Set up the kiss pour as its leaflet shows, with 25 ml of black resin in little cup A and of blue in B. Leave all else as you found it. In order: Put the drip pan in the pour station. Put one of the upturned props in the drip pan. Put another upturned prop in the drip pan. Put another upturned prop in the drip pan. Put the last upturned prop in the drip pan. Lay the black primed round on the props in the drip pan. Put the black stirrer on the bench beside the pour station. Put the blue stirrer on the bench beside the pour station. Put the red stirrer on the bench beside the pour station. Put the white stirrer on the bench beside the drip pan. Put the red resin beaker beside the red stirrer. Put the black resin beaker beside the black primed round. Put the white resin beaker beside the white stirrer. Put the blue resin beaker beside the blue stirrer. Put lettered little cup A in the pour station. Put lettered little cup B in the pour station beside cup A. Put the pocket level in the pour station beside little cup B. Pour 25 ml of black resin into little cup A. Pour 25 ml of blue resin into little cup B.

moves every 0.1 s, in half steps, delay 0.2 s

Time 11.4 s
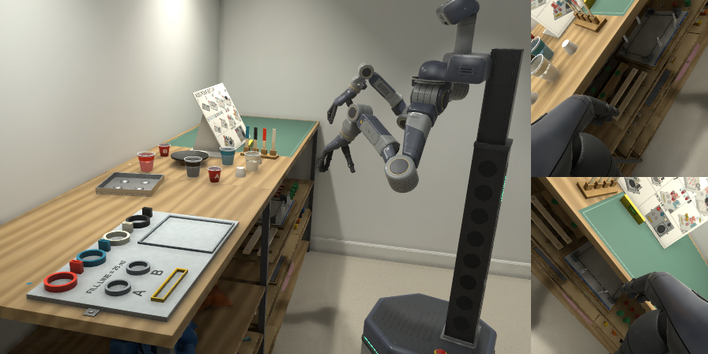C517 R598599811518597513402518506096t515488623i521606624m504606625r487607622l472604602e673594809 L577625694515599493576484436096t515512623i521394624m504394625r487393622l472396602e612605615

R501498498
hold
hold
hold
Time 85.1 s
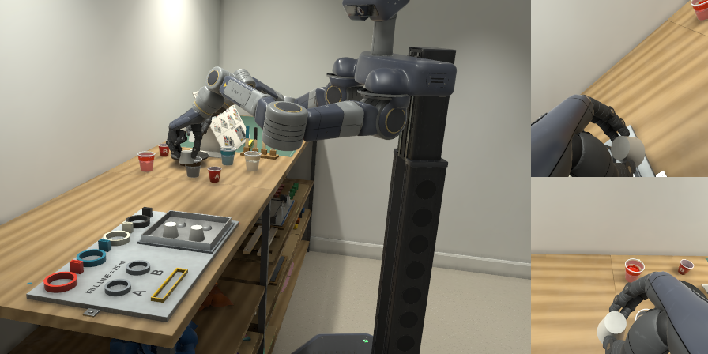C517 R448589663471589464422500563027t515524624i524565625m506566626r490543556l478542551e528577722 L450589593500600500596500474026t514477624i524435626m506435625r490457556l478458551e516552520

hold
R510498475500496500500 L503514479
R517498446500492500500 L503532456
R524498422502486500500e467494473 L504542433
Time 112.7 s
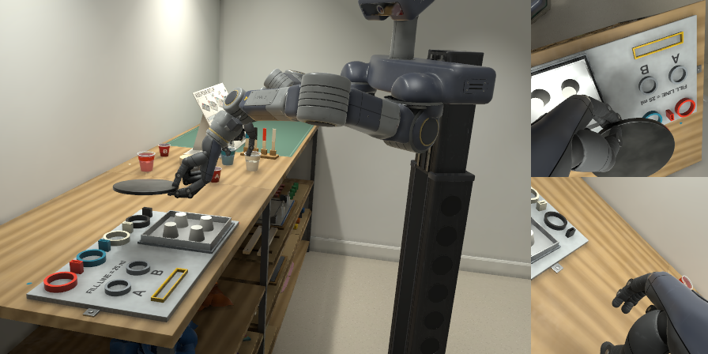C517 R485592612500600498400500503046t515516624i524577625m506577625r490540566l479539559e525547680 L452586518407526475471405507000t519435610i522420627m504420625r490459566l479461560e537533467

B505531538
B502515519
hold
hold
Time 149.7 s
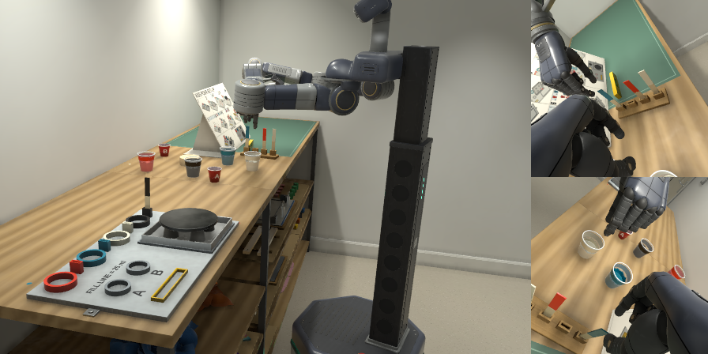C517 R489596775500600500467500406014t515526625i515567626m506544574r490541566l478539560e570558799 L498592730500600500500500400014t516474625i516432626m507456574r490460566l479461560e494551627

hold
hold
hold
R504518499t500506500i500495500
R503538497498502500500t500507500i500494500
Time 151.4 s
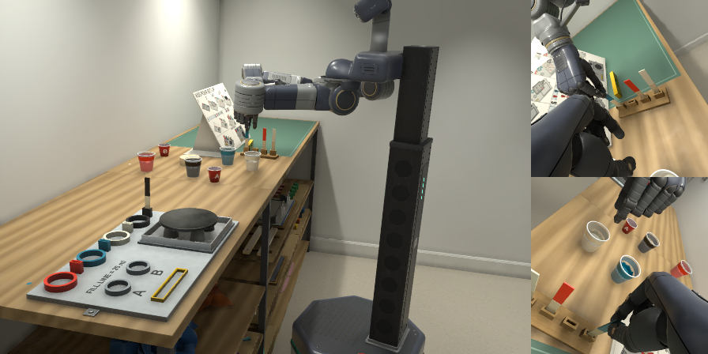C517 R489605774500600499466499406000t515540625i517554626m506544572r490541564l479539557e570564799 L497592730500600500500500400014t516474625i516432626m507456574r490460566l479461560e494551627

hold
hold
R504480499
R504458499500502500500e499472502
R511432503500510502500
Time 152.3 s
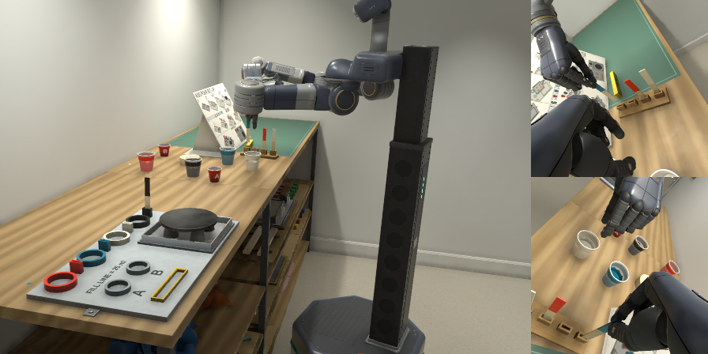C517 R492589776499600500456499410000t515541625i516554626m506544569r490541561l479540555e579556806 L497592731500600500500500400014t516474625i516432626m507456574r490460566l479461560e494551629

R603436549494552501500e627482545 L527486584500516502500
R607450550496552501500e627490530 L529486590500520502500
R605460548496546501500e624496517 L529488590500522500500
R590476537496534501500e602500505 L526498586500526500500
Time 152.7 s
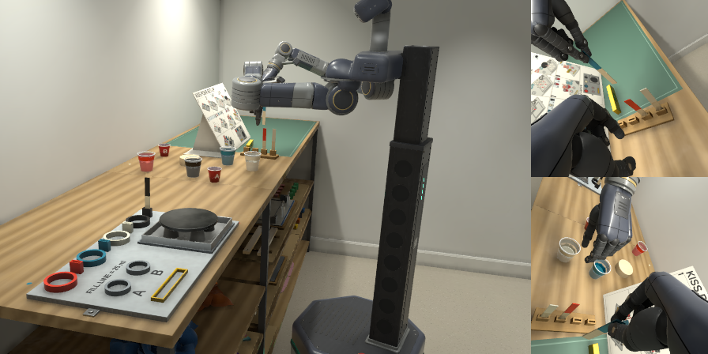C517 R513573786496600498425496434000t515541625i516554626m506544569r490541561l479540555e607552816 L502590747500600500489500401014t516474625i516432626m507456574r490460566l479461560e491550647

R567488529498524500500e576502500 L524510581502526500500
R534496514 L518528555502520500500
R511498501 L509540529502514501500
L500528508
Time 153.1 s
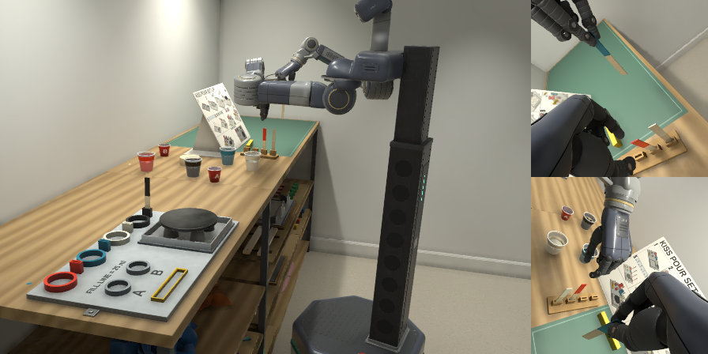C517 R529569794494600497412493453000t515541625i516554626m506544569r490541561l479540555e623552816 L507590764500600499473499404014t516474625i516432626m507456574r490460566l479461560e492551663

L500508498
L501498496500500500500
L503498497
R502500500500502500500
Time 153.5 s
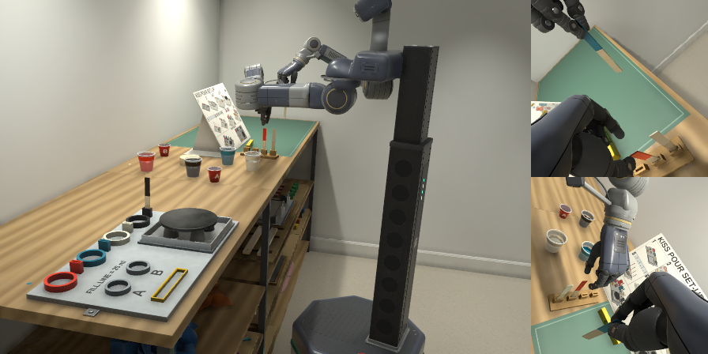C517 R530569794494600497411494454000t515541625i516554626m506544569r490541561l479540555e624552816 L508596768500600500467500406014t516474625i516432626m507456574r490460566l479461560e493555667

R500500498
hold
hold
hold
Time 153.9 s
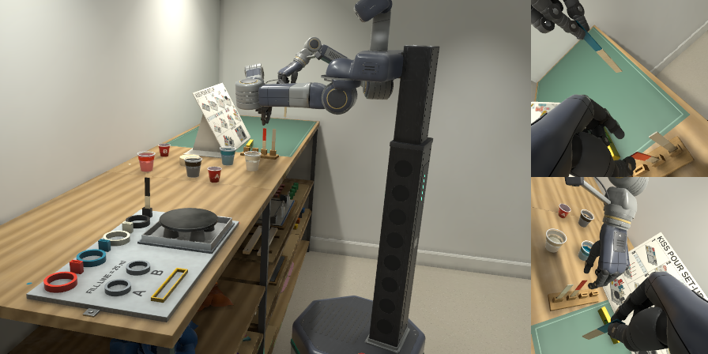C517 R531569794494600497411494455000t515541625i516554626m506544569r490541561l479540555e625552816 L508596768500600500466500406014t516474625i516432626m507456574r490460566l479461560e493555668

R501496496 L501498496
R500496494 L500498494
hold
hold
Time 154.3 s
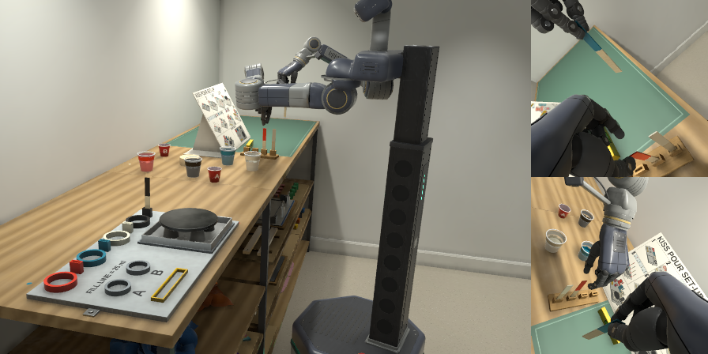C517 R530568794495600497411494455000t515541625i516554626m506544569r490541561l479540555e624552816 L508596768500600500466500406014t516474625i516432626m507456574r490460566l479461560e493555667

hold
L500518500t500495500i500505500
L500536500t500494500i500506500
L500542498t499494500i500506500
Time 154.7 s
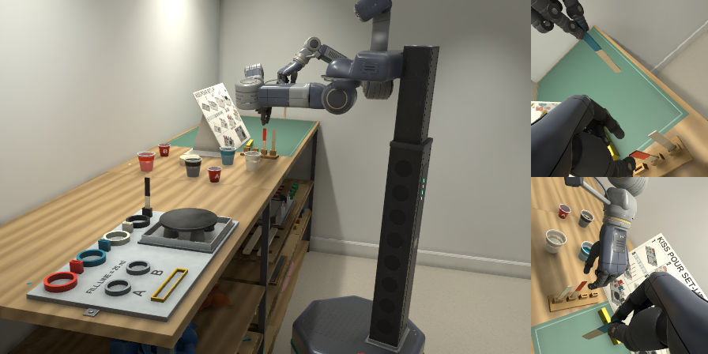C517 R530568794494600497411494455000t515541625i516554626m506544569r490541561l479540555e624552816 L508596768500600500466500406014t516474625i516432626m507456574r490460566l479461560e493555667

L500538498t499494500i500507500e501518496
L501522498t499495500i500506500
Lt500495500i501507500
Lt500494500i501507500
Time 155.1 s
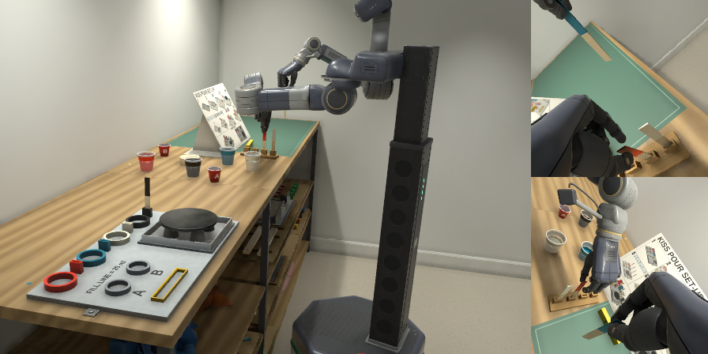C517 R530569794495600497411494455000t515541625i516554626m506544569r490541561l479540555e624552816 L508605768500600500467500406002t515465625i516441626m507456574r490460566l479461560e493560667

Lt500494499i501507499
Lt500494499
Lt501495498i501506498r500500499
Lt501495498i501506498m500500497r500500497l500500498
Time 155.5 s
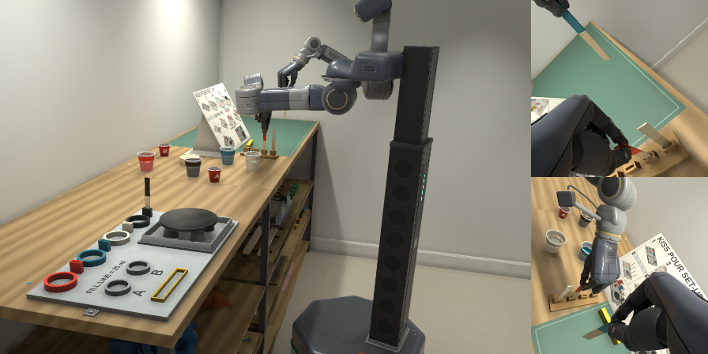C517 R530568794494600497411494455000t515541625i516554626m506544569r490541561l479540555e624552816 L508605768500600500466500406000t515461625i516447626m507456574r490460566l479461560e493560667

hold
Lm500500497r500500497l500500497
Lm500500497r499499498
L501496496
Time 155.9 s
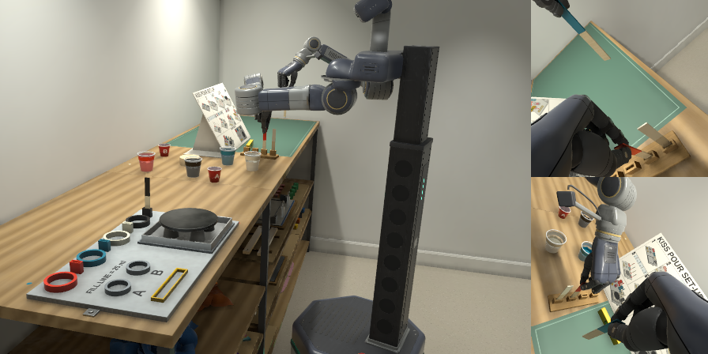C517 R530568794494600497411494455000t515541625i516554626m506544569r490541561l479540555e624552816 L508605768500600500466500406000t515461624i517448626m507456571r491460563l479461557e493560667

L501480496r500499498l500499498
L499460496
L493436489502500500500
L484418477e494462485
L467418457502502500500e493464465
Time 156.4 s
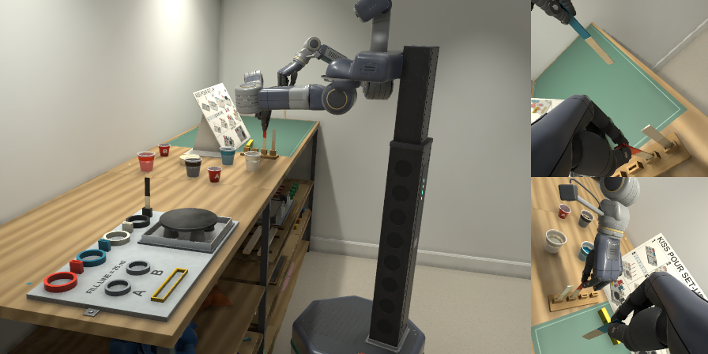C517 R530568794495600497411494455000t515541625i516554626m506544569r490541561l479540555e624552816 L508599768500600500466500406000t515461624i517448626m507456569r490459561l479460555e493556667

L450428438503502497500e492474451
L441440428503502497500
L436450423
L433458420502502500500
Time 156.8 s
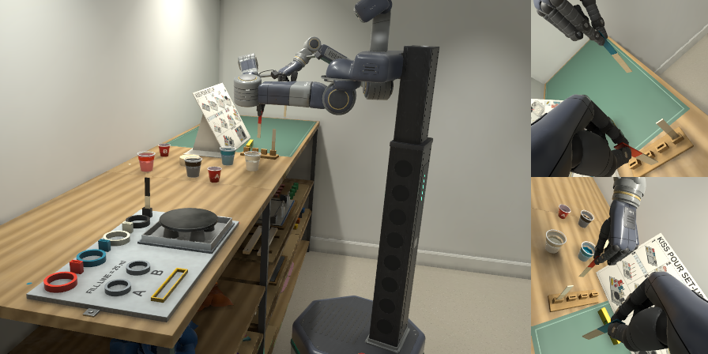C517 R530568794494600497411494455000t515541625i516554626m506544569r490541561l479540555e624552816 L501584760501600502466502406000t515461624i517448626m507456569r490459561l479460555e491551660

L433462420502502500500e501498446
L435468419501502498500e502496452
L432472418501502498500e505494453
L430478417e505498462
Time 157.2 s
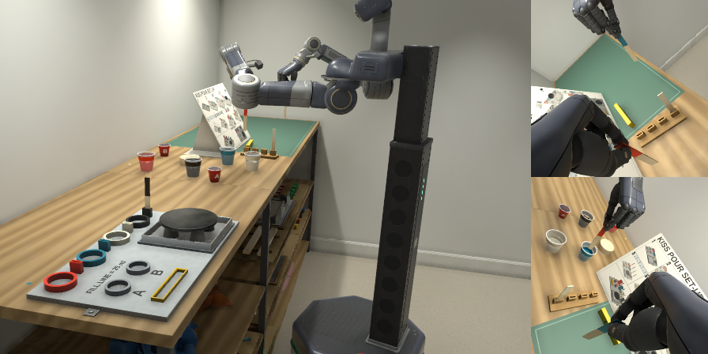C517 R530569794494600497411494455000t515541625i516554626m506544569r490541561l479540555e624552816 L486575743501600504465504407000t515461624i517448626m507456569r490459561l479460555e491550647

L432482418502502500500e506498466
L441488430
L455494445
L476498469
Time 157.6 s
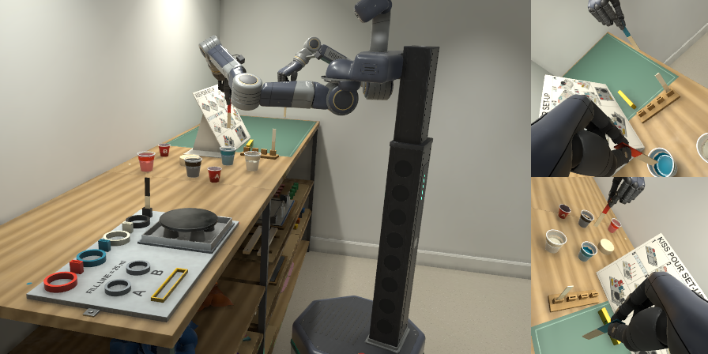C517 R530568793495600497411494455000t515541625i516554626m506544569r490541561l479540555e624552816 L469569723503600506463507407000t515461624i517448626m507456569r490459561l479460555e492549636

hold
L502498500500500500500
hold
hold
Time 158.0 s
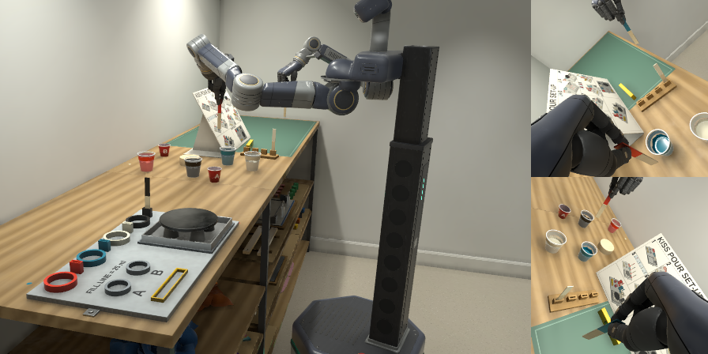C517 R530568793495600497411494455000t515541625i516554626m506544569r490541561l479540555e624552816 L464569718503600506463507407000t515461624i517448626m507456569r490459561l479460555e492549635

hold
L504500499
hold
L502500500
Rt502506498m500500499r500501499l500500499
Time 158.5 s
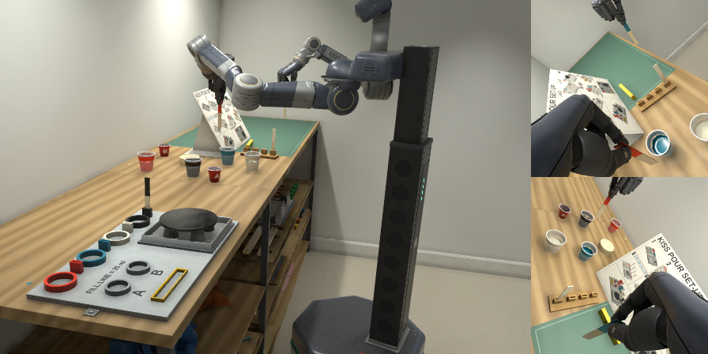C517 R530568794495600497411494455000t515541625i516554626m506544569r490541561l479540555e624552816 L464569718503600506463507407000t515461624i517448626m507456569r490459561l479460555e492549635

hold
hold
B500502500
B498509502
B496518504
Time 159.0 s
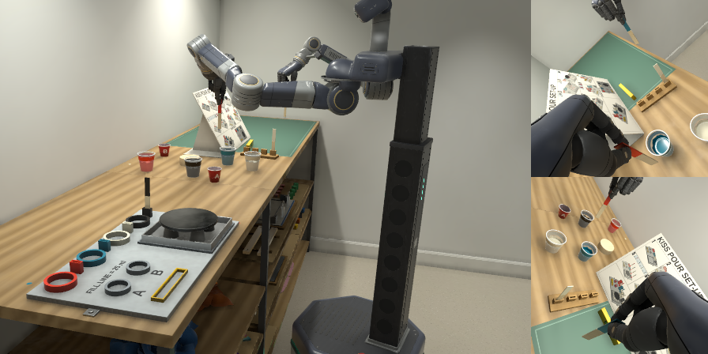C517 R530568794495600497411494455000t515541625i516554626m506544568r490541560l478540555e624552816 L464569718503600506463507407000t515461624i517448626m507456569r490459561l479460555e492549635

B493528507
B491537509
L500500490 B489546510
B488552511
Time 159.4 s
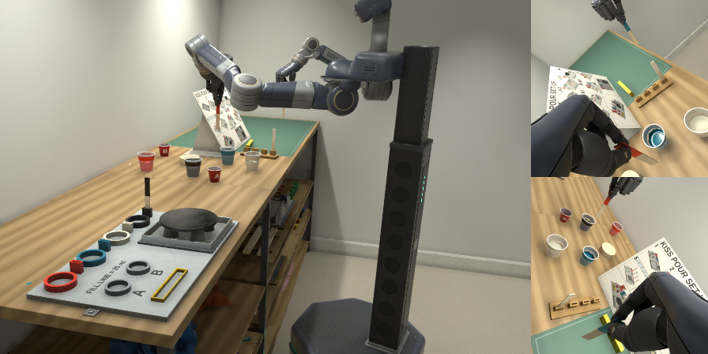C517 R527569787494600497411493454000t515541625i516554626m506544568r490541560l478540555e621552809 L462569710503600506464506407000t515461624i517448626m507456569r490459561l479460555e491549627

B487557513
B486561514
B485564515
B484566515
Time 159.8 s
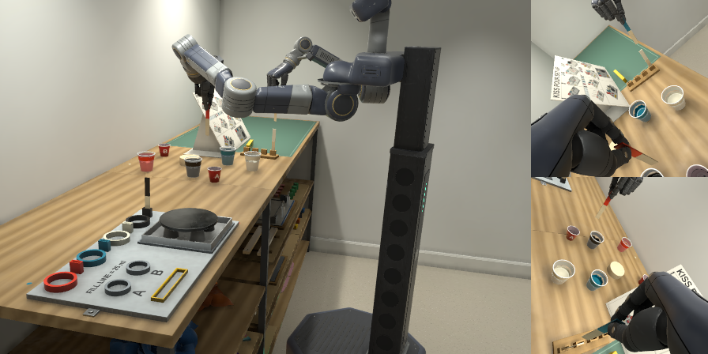C517 R516568757495600497414494450000t515541625i516554626m506544568r490541560l478540555e607552781 L454569678503600506468507405000t515461624i517448626m507456569r490459561l479460555e485549593

B484566515
B485564515
B486561514
B487556513
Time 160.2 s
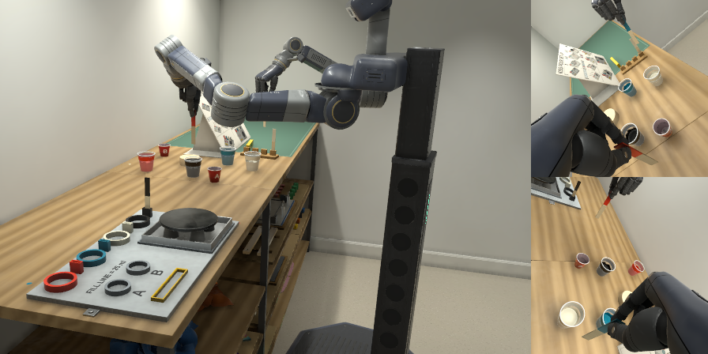C517 R505568723495600497416494446000t515541625i516554626m506544568r490541560l478540555e595552752 L446569642502600506472507404000t515461624i517448626m507456569r490459561l479460555e482549558

B488551512
B490544510
B492536508
B494528507
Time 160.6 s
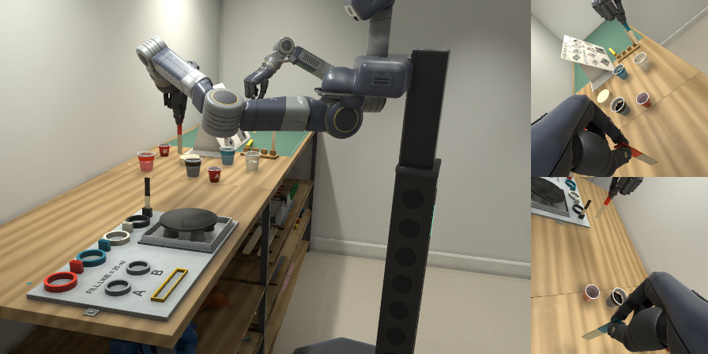C517 R496568695495600497418494443000t515541625i516554626m506544568r490541560l478540555e586552729 L441569611502600507476507403000t515461624i517448626m507456569r490459561l479460555e480549531

B496519505
B498509502
B499504501
B499509502
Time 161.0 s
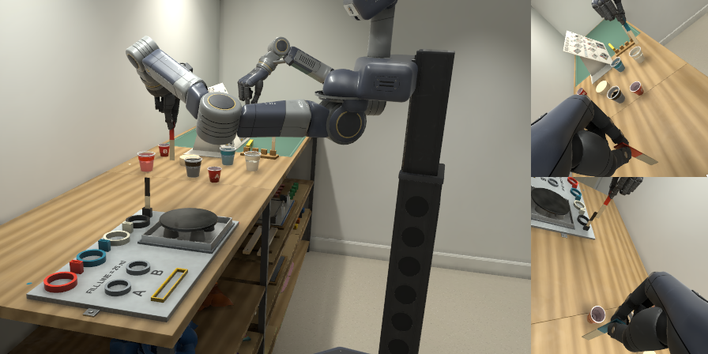C517 R493568682495600497419494442000t515541625i516554626m506544568r490541560l478540555e582552720 L439569597502600507478507403000t515461624i517448626m507456569r490459561l479460555e480549521

B498520503
B498531505
B497540508
B496547510
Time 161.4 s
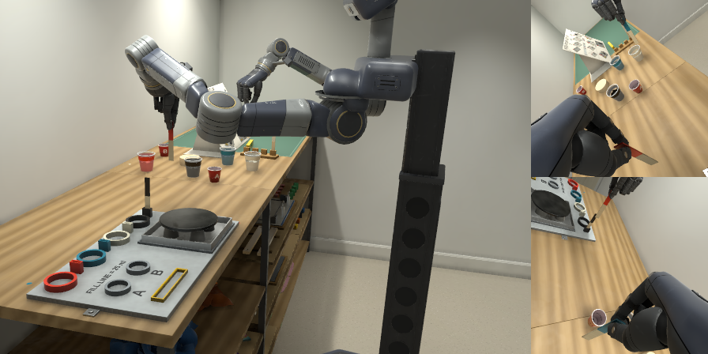C517 R492569679495600495419493441000t515541625i516554626m506544568r490541560l478540555e579552712 L439569594502600506478506403000t515461624i517448626m507456569r490459561l479460555e479549512

B495553510
B495558511
B495562512
B494564513
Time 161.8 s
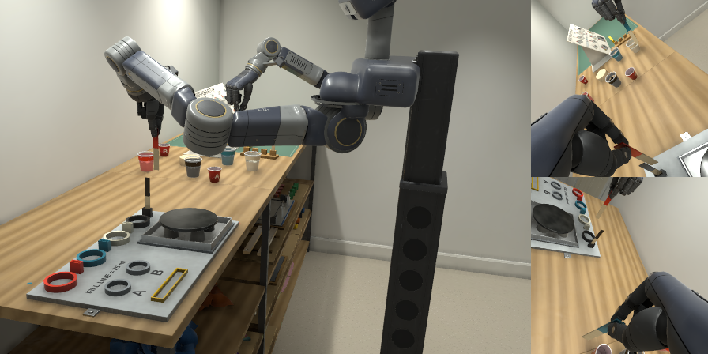C517 R484568656495600496421494439000t515541625i516554626m506544568r490541560l478540555e572552696 L433569570502600507481507402000t515461624i517448626m507456569r490459561l479460555e476549494

B494566513
B494566513
B495564513
B495561512
